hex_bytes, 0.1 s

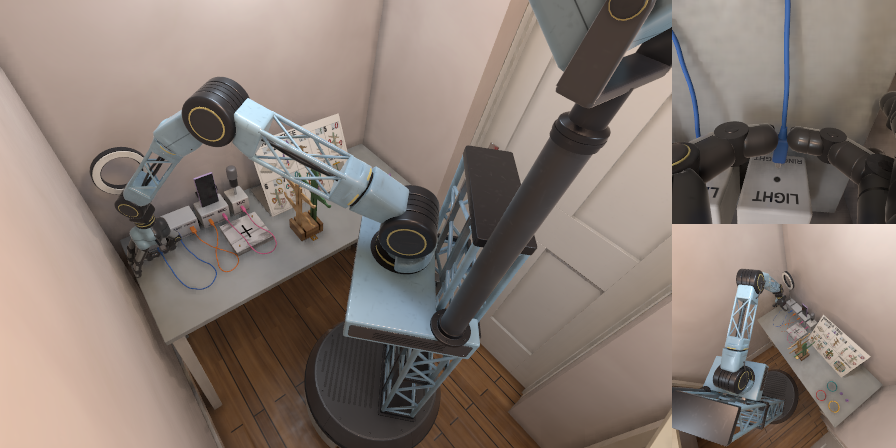R -540 1059 771, -3 100 5, -77 1 -63, 7, tips 0 -17 157, 30 93 177, 0 13 160, -30 93 177. Camera 1902, 5 74 67, 100 -7 0

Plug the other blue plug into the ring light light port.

7ED7FF816800800800FFF800800800800800800800819819800800800
